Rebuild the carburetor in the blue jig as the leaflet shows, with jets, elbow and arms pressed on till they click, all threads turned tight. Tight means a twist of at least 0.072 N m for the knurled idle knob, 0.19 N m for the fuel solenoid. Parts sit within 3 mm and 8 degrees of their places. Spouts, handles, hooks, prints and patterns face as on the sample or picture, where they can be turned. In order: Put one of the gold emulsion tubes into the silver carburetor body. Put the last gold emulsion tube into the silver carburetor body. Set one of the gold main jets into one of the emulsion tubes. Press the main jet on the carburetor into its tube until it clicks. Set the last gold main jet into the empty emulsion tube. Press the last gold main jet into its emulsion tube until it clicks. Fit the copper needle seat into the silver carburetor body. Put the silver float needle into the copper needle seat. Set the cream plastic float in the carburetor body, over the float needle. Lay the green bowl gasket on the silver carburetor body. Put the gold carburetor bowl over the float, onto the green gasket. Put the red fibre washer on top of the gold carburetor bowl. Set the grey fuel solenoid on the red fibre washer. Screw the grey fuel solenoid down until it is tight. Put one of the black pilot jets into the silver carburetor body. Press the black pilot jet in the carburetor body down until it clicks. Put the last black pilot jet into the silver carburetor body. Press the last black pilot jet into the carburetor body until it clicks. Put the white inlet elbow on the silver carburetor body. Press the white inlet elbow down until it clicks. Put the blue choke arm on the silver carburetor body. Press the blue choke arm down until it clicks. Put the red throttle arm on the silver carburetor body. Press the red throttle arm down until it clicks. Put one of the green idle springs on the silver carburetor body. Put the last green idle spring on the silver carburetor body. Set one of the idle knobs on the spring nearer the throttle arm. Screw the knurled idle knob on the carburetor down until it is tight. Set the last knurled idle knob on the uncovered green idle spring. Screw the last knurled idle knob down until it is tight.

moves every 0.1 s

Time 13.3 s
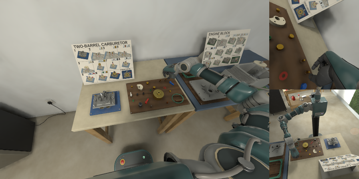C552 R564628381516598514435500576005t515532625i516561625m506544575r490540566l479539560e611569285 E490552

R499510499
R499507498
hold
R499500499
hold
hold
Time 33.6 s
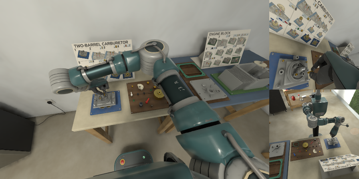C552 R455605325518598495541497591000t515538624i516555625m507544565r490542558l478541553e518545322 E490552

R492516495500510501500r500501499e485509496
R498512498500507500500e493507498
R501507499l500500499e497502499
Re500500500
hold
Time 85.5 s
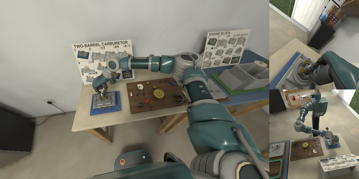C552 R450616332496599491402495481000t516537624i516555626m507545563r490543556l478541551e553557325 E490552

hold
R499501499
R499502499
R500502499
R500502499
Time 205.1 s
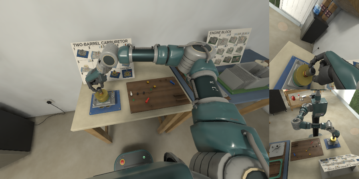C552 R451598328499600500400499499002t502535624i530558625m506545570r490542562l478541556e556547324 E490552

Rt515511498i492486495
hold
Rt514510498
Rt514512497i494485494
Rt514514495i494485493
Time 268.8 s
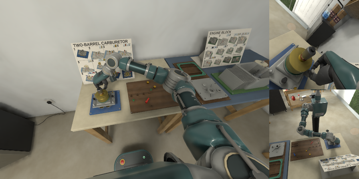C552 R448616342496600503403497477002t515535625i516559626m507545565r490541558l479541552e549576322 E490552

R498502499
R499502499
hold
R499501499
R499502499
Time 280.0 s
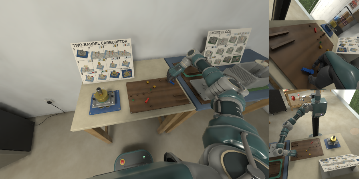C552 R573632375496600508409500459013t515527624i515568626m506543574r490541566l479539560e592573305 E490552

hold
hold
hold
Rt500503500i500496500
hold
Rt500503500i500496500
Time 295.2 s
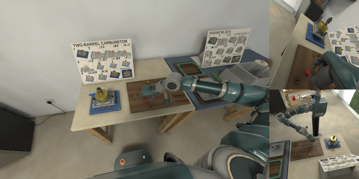C552 R520626327501600507402500520011t515528624i516566626m506544575r490540566l479539560e613560284 E490552

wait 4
R498500498
hold
hold
R499499499
hold
R499500499
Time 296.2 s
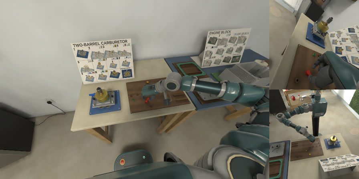C552 R520626327502600507402500520011t515528624i516566626m506544575r490540566l479539560e613560284 E490552

R499506498
R498512498
R498513498
R499511498
R499507498
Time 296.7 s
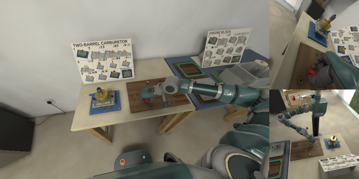C552 R520631327502600507402500520011t515528624i516566626m506544575r490540566l479539560e613562285 E490552

R499503499
hold
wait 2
Rt500505500i500494500
hold
Rt500505500i500493500
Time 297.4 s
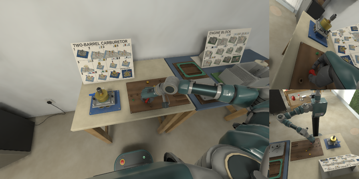C552 R520632327502600507402500520006t515531624i515562626m506544575r490540566l479539560e613562285 E490552

Rt500504500i501493500
Rt500501500i500496499
Rt500505498i501493497m500500498r500500499l500500499
Rt501509497i502491496m500500497r500500497l501500497
Rt501510497m500500497
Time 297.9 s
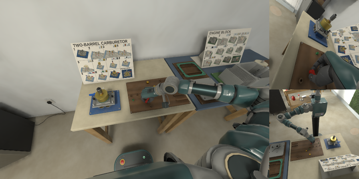C552 R520632327502600507402500520004t515532625i516558626m506544574r490541565l479539559e613562285 E490552

R499500499t501510497m500500497r500500497l501500497
Rm500500497r500500497l500500498
Rm500500497l500500498
Rm500500497r499500497l500500498
hold
Rm500500497r500501497l500501498
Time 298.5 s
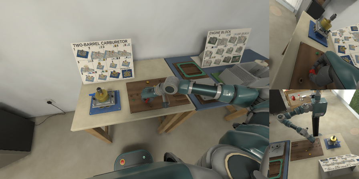C552 R520632327502600507402500520002t515534624i517558625m506544567r490540559l479540554e612562285 E490552

hold
R498496499m500500497r500501498l500501498
R496491500
R489486501500502500500
R478482503500507500500t502509498m500501498r500501499l500501499
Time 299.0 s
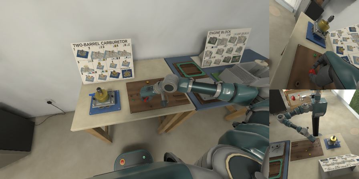C552 R518629328502600507402500521002t515534624i517558625m506544564r490541557l478541552e612562286 E490552

R466481505500512500500e484499524
R456482507500515501500
R450483509501517501500
R449483509501518501500
R449484508500519500500
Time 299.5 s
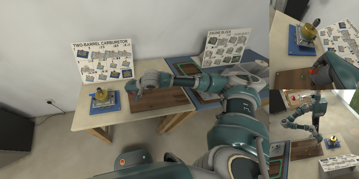C552 R493619332503600507413500549003t516534624i517558625m506545563r490542556l478542551e597564304 E490552

R449484508500519500500e450504537
R449484509501518501500e447502533
R450485509501518501500e443500529
R454491507501518500500
R461498506501518500500
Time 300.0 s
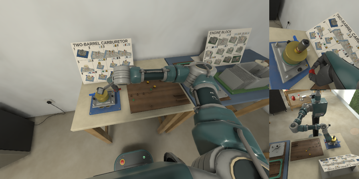C552 R470613337505600506432499573003t516534624i517558625m506545563r490542556l478542551e567565321 E490552

R473505504501517500500
R486510502501514500500
R496510500500509500500
R500506500
R500503500
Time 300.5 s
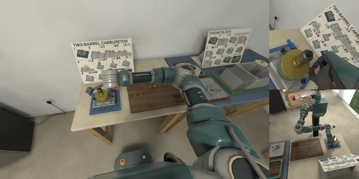C552 R463616339506600505449499586003t516534624i517558625m506545563r490542556l478542551e556569323 E490552

R499501499501500500500
hold
hold
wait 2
R499501499
R499503500
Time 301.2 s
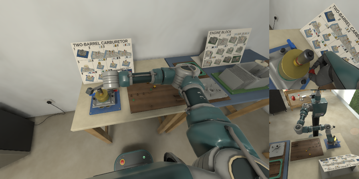C552 R463617339506600506449498586003t516534624i517558625m506545563r490542556l478542551e556569323 E490552

R500503500499501500500
R500503500
R500502500500500500500
R500502500
R499501499
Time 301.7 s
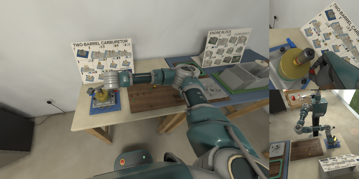C552 R463619340506600505449499586003t516534624i517558625m506545563r490542556l478542551e556570323 E490552

R499501499
R499503499
R499504499
hold
hold
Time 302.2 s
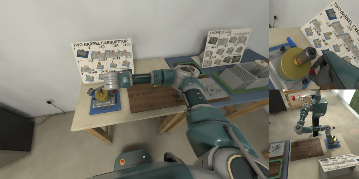C552 R463620340506600505449499586003t516534624i517558625m506545563r490542556l478542551e556571322 E490552

hold
R499500498t501504499i500496499
Rt500499500i500499500
Ri500501500
Rt500498500i500501500
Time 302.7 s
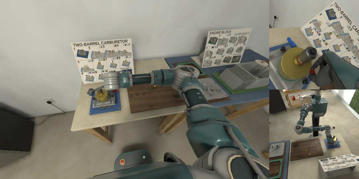C552 R463620339506600505449499586005t515532624i516560626m506545563r490542556l478542551e556571322 E490552

Rt500498500i500502500
Rt500497500i500502500
Rt500498500
Ri499502500m500499504r500500503l500499503
Rr500499504
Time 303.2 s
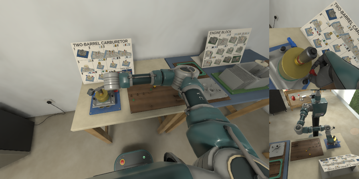C552 R463620339506600505449499586009t515530624i516562626m506545563r490542557l478541551e556571322 E490552

Rm500499508r500497505l501498506
Rm500500505r500499505
R500500499m500500503r500500504l500500503
Rm500500502r500501503l500500502
Rm500500502r500500502l500500502
R499498499m500500502r500500502
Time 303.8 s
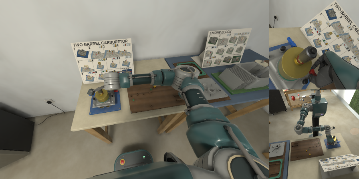C552 R463620339506600505449499586009t515530624i515564626m507543571r490541565l478540558e556571322 E490552

R499494499m500500502
R499491499m500500502
R499489499e500490502
R499490499e500493501
Re500498500
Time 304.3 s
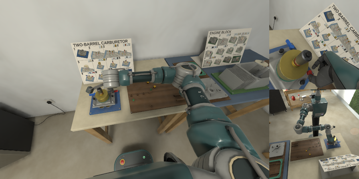C552 R463616340506600505449499586009t515530624i515563626m507544574r490540566l478540559e556568323 E490552

R499499498
hold
hold
R505499500t500498500i500502499
R511500501
R515506502
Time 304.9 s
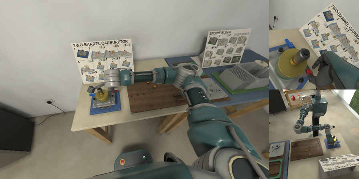C552 R465616340506600505449499586011t515528624i515564625m507544574r490540566l478540559e558568322 E490552

R515511502
R510512501
R503509500
hold
hold
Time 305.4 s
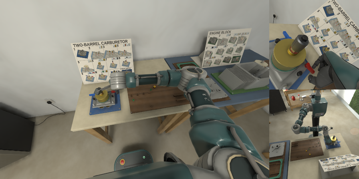C552 R470621341506600505449499586012t515528624i515565625m507544574r490540566l478540559e562571321 E490552

R499500498
hold
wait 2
Rt500505500i500497500
hold
Rt500505500i500497500
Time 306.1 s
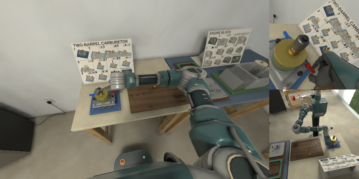C552 R470621341506600505449499586007t515531624i516563625m507544574r490540566l478540559e563571321 E490552

Rt500504500i500497500
Rt500504500i500497500
Rt500504500i500497500
Ri500496500
Rt499500500i500498500
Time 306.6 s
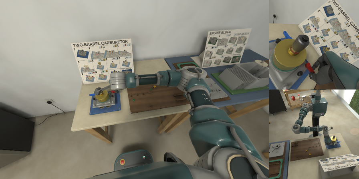C552 R470621341506600505449499586000t515536625i516560625m507544574r490540566l478540559e563571321 E490552

Rt500502499m500500499r500500499
Rm500500498r500500498l501500498
Rt500504499i500498499m500500497
Rr500500498
Rl500500499
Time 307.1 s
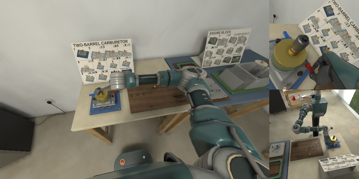C552 R470621341506600505449499586000t515537624i516559625m507544571r491540564l479540557e563571321 E490552

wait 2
Rt500501500i500499500
Rt500499500i500499500
Ri500501500
Rt500498500i500502500
Rt500498500i500503500
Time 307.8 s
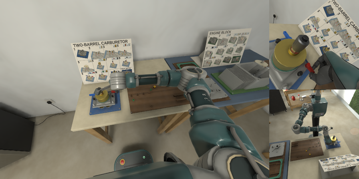C552 R470621341506600505449499586001t515536624i516560625m507544571r491540563l479540557e563571321 E490552

Rt500497500i499503500
Rt500494500i499503500m500500501r500500501l500500501
Rm500500502r500500502l500500502
Rt500496500
Ri500501500m499500502r500500502
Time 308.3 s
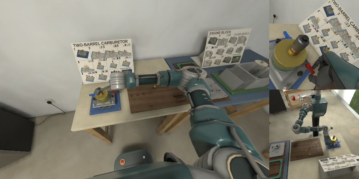C552 R470621341506600505449499586009t515529624i515564625m507544573r491540565l479540559e563571321 E490552

hold
R499499499l500499501
hold
R499498499
R499496499
R499493499
R494491498
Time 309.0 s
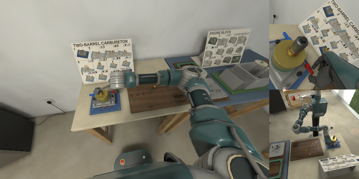C552 R470619341506600505449499586010t515529624i515564625m506544574r491540566l479539560e562570321 E490552

R486489496e486493505
R482491496e483492506
R485495496e486496504
R491498498e492501501
hold
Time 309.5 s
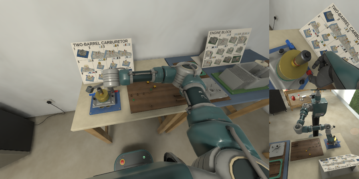C552 R463616340506600505449499586010t515529624i515564625m506544574r491540566l479539560e556568323 E490552

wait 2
R499500498
hold
R499500499t500503500i500497500
R498500502t500505500i500495500
R497500504
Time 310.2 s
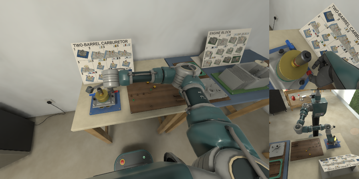C552 R463616340506600505449499586006t515531624i515562626m506544574r491540566l479539560e556568323 E490552

R497501503t500504500i501495500
R498502501t500504500i501495500
Rt500504500i501495500
R499501499t500504500i500495500
R499501499t500504500i500495500
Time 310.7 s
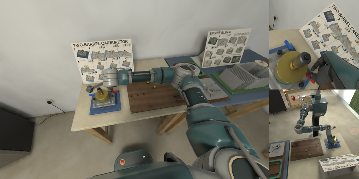C552 R462617341506600505449499586000t515537624i517555626m506544574r491540566l479539560e555569323 E490552

R499502499t500504500
R500505498t500504500
R500507498t500504499i501494498
R500511499t501509497i502489496m500500498r499500498l500501498
R500514500t502513495i503485494m501500497r500500497l501500497
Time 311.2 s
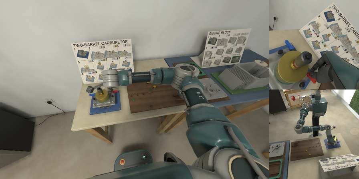C552 R462618342506600505449498586000t514541624i517551626m506544574r490540566l478539559e555570324 E490552

R500517500m501500497r500500497l501501497
R501519501m500500497r500500497l501501497
Rt503511496m500500497r500500497
R501519502m500500497r500500497l500500498
Rt503510496i501488495m500500497r500500497l500500498
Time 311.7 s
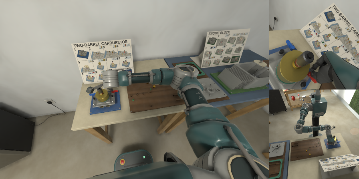C552 R461618342505600506449498586000t512543623i519550625m506544569r490540561l479540555e554570325 E490552

Rm500500497l500500498
R502517503t504509496r500500498
R502508504t504503498i498497498m500500501r500500501l500500501
R503498504t504492501i497508501m500500505r500500502l500499504
R506493504t502485502i496517502m500499507r500500506l500499503
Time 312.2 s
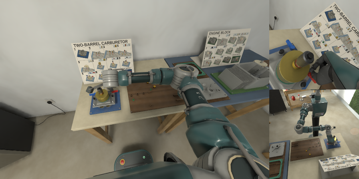C552 R462618341507600504449500586000t511541622i519549624m506544568r491540560l479540555e555570323 E490552

R511489501t502485502i497517502m500500506e512492499
R523491501501499500500t501491501m500500504r500500504l500500502e525492496
R536496504501498500500i499504500e538494491
R547503507500497500500t501500500r499500502e548495485
R552506509500496500500i499500499l500500502
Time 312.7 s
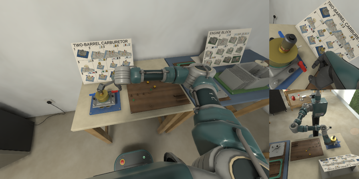C552 R477615344506600505447499585012t514528624i516565626m506543574r490540565l478539558e571566319 E490552

R554508510500496499500t500501500
R554508509500496499500i499500500
R554508509500496499500
R554508509500496500500l501500500
R554508510500496500500e540489465
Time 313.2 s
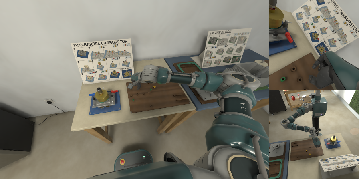C552 R506620349506600506441499581011t514528624i515566626m506543574r490540566l478539559e597565303 E490552

R554508509500496499500
R547508508500497499500
R539509506500497500500
R526509504500497500500t501501501
R515509502500497499500
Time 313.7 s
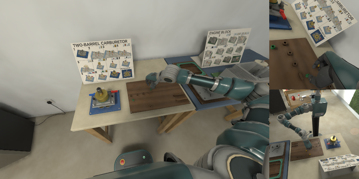C552 R529625354506600506436499577011t514529624i515566626m506543574r490540566l479539559e610561289 E490552

R505506501
R501503500
hold
R499500498
hold
hold
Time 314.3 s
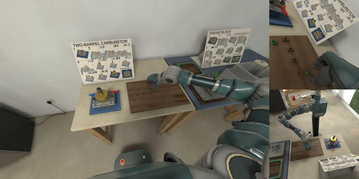C552 R531627354507600506435500576010t515529625i515566626m506543574r490540566l479539559e611561288 E490552

hold
R499506499
R499512499
R499513499
R499511499
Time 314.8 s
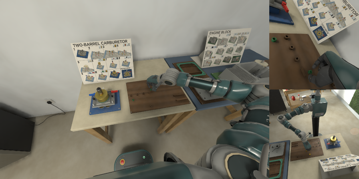C552 R531630354507600506435500576010t515529625i515566626m506543574r490540566l479539559e610563288 E490552

R499507499
R499504498
hold
hold
R499499499
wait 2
Rt500506500i500494500
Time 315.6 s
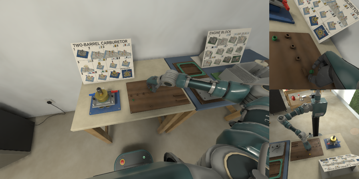C552 R531633354507600506435500576010t515530625i515565626m506543574r490540566l479539559e610564289 E490552

hold
Rt500506500i501494500
Rt500506500i501494500
Rt500502500i501496500
Rt500505498i501494498m500500499r500500499l500500499
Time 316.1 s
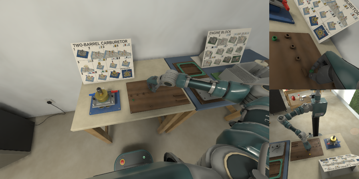C552 R530632354507600506435500576001t515535625i516559627m506543574r490540566l479539559e610564289 E490552

Rt501507497i501493497m500500497r500500497l500500497
Rt501510497i501491497
Rm500500497r500500497l501500497
Rt501508498m500500497r500500497l501501498
Ri501492498m500500497
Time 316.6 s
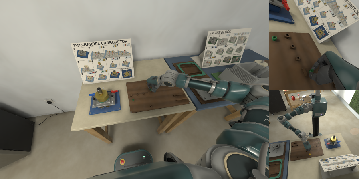C552 R531633354507600506435500576000t515536625i516558626m507544570r490540562l479540555e610564289 E490552

Rt501506498i501493498m500500497r500501498l500501499
hold
Rt500503499i500496499m499500500
Rt500501500i500501500m500500501r500499501
Rt500499500
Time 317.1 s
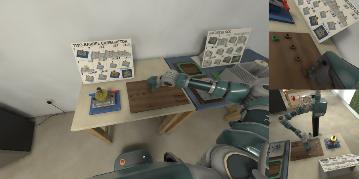C552 R531633354507600506435500576001t515535625i516559626m506544569r490540561l478540555e610564289 E490552

Rt500499500i500502500
Rt500498500i500502500
Rt500497500i499503500
Rt500494500i499507500m500500502r500500502l500500502
Ri499505499m500499503
